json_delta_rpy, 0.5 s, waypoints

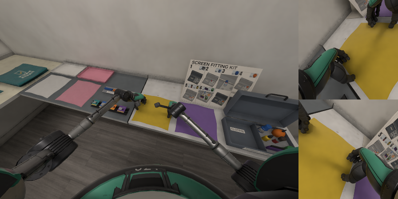R 462 -162 15, 4 5 -100, 95 -32 2, 54, tips 15 12 124, 21 81 125, 4 81 125, -12 82 121, -28 84 109. L 529 36 15, -3 -5 -100, -73 68 -1, 55, tips 15 -12 124, 21 -82 126, 4 -81 125, -13 -82 122, -28 -84 109. Base. Camera 91 -4 605, 64 -3 -77, -5 -100 0

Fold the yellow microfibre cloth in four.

{"right": {"position": {"x": -0.7, "y": 0.0, "z": -4.5}, "rotation": {"roll": 0.0, "pitch": 0.5, "yaw": 0.0}, "grip": 0.45, "thumb": {"thumb_x": -0.1, "thumb_y": 5.0, "thumb_z": 0.0}, "index": {"index_x": 0.0, "index_y": -6.7, "index_z": 0.0}, "middle": {"middle_x": 0.0, "middle_y": -5.0, "middle_z": 0.0}, "ring": {"ring_x": 0.0, "ring_y": -6.7, "ring_z": 0.0}, "little": {"little_x": 0.0, "little_y": -6.0, "little_z": 0.0}}, "left": {"position": {"x": -0.4, "y": 0.5, "z": -5.2}, "rotation": {"roll": 0.0, "pitch": 0.2, "yaw": 0.0}, "grip": 0.45, "thumb": {"thumb_x": 0.0, "thumb_y": -4.9, "thumb_z": 0.0}, "index": {"index_x": 0.0, "index_y": 6.7, "index_z": 0.0}, "middle": {"middle_x": 0.0, "middle_y": 6.2, "middle_z": 0.2}, "ring": {"ring_x": 0.0, "ring_y": 6.7, "ring_z": 0.0}, "little": {"little_x": 0.0, "little_y": 7.0, "little_z": 0.0}}}
